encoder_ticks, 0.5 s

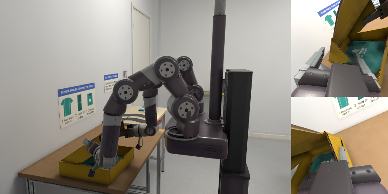R joints -20 21 84 79 24 -79 12, 479 -130 148, 96 -8 -26, -12 -98 -18, 6. L joints 22 26 80 66 -71 -79 -35, 477 138 175, 68 -72 -14, -60 -43 -68, 94. Torso joints 762. Base. Camera -45 1015 580, 29 -94 -16, -96 -29 0
1817,2288,3003,2950,2325,1149,2188,6,2304,2345,2956,2795,1243,1149,1646,94,762,0,0,2048

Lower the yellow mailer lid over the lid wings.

1815,2291,3005,2945,2328,1142,2191,6,2296,2356,2908,2747,1093,1209,1611,94,762,0,0,2048
